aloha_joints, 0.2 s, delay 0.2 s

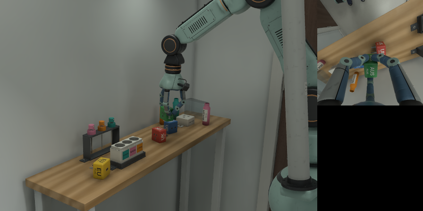R joints -17 15 103 -5 52 -28, 441 129 118, 3 -1 -100, 68 74 1, 38, tips 0 -12 146, 10 6 147, -49 29 148. Torso joints 229. Camera -473 1055 480, 70 -66 -25, -68 -73 3
[-0.294, 0.261, 1.797, -0.091, 0.899, -0.483, 0.26, 0.000, -0.012, 0.146, 0.010, 0.006, 0.147, -0.049, 0.029, 0.148, 0.229]

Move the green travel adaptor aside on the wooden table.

[-0.230, 0.247, 1.984, -0.058, 0.750, -0.507, 0.16, 0.000, -0.011, 0.146, 0.007, 0.008, 0.146, -0.044, 0.026, 0.148, 0.229]
